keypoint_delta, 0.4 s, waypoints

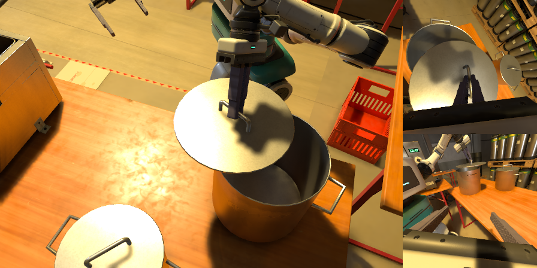R -254 669 965, 58 38 -72, -82 25 -52, 128. L 81 568 469, -8 83 -55, -64 -46 -61, 9. Camera 921, 0 81 58, 100 0 0

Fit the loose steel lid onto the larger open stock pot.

R500500500500500501500500501 L565510456528504502512496494
